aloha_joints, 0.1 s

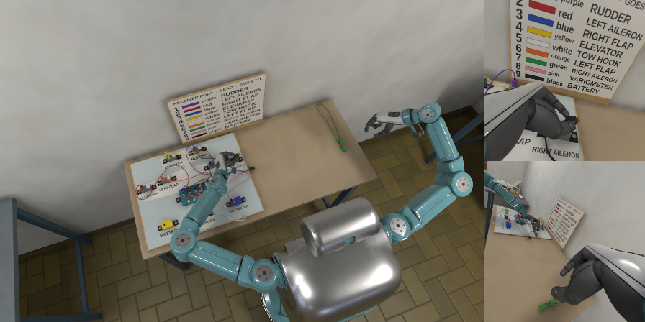R joints 101 81 -63 89 124 -80 -23, 474 -389 242, -4 31 -95, 75 64 18, 15, tips 15 26 124, 15 68 126, 7 44 74. L joints 93 55 -98 101 31 -23 126, 642 171 70, 29 -77 -57, -94 -35 0, 3, tips 16 -34 124, 15 -61 125, 6 -44 65. Torso joints 232. Base. Camera 23 322 1356, 41 -12 -90, -33 -95 -2
[1.618, 0.964, -1.709, 1.771, 0.534, -0.409, 2.203, 0.04, 0.016, -0.034, 0.124, 0.015, -0.061, 0.125, 0.006, -0.044, 0.065, 1.756, 1.413, -1.104, 1.561, 2.172, -1.402, -0.398, 0.15, 0.015, 0.026, 0.124, 0.015, 0.068, 0.126, 0.007, 0.044, 0.074, 0.232, 0.000, 0.000, 0.000]

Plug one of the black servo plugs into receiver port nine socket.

[1.618, 0.964, -1.709, 1.771, 0.534, -0.409, 2.203, 0.00, 0.016, -0.041, 0.122, 0.016, -0.054, 0.123, 0.006, -0.045, 0.065, 1.756, 1.413, -1.104, 1.560, 2.172, -1.402, -0.398, 0.16, 0.015, 0.025, 0.125, 0.015, 0.068, 0.126, 0.007, 0.044, 0.074, 0.232, 0.000, 0.000, 0.000]
